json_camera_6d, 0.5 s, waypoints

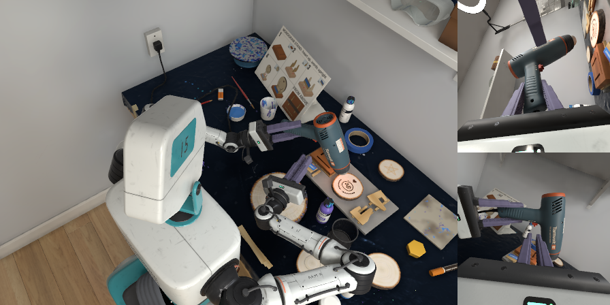R 259 25 1256, 57 -66 49, 77 23 -59, 12. L 246 -84 1299, 91 -18 -38, 41 52 75, 42. Base. Camera 1197, 0 -59 -81
{"right": {"position": [0.259, 0.025, 1.256], "rotation": [-0.280, -0.714, -0.642, 0.771, 0.232, -0.593], "gripper": 0.012}, "left": {"position": [0.246, -0.084, 1.299], "rotation": [-0.065, 0.836, -0.544, 0.413, 0.519, 0.748], "gripper": 0.042}, "base": [0.000, 0.000, 0.000]}

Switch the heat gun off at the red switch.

{"right": {"position": [0.280, 0.000, 1.273], "rotation": [-0.280, -0.713, -0.643, 0.771, 0.232, -0.594], "gripper": 0.012}, "left": {"position": [0.246, -0.085, 1.297], "rotation": [-0.064, 0.832, -0.551, 0.427, 0.521, 0.739], "gripper": 0.033}, "base": [0.000, 0.000, 0.000]}
